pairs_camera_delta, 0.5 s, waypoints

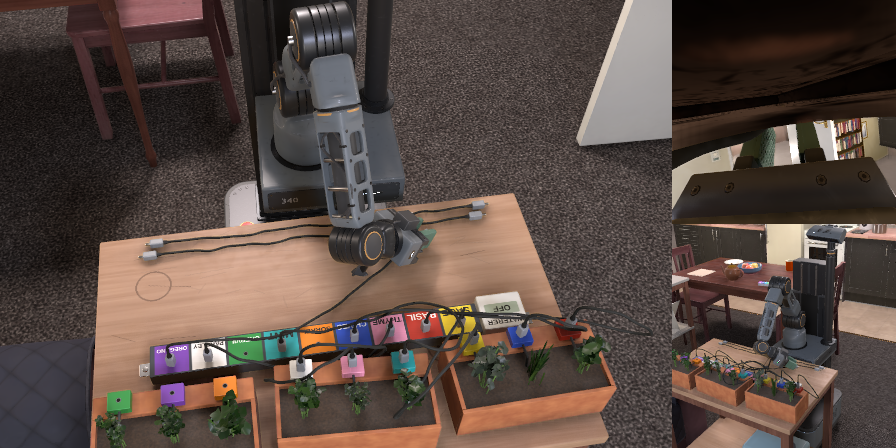R 156 17 1385, 65 -9 76, -64 -60 48, 24. Base. Camera 1886, 0 -61 -79

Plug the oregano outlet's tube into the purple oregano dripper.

position x=+0 y=+2 z=+2 rotation rx=+0.0 ry=+0.1 rz=+0.0 grip=-24 | base forward=+0 left=+0 turn_left=+0.0
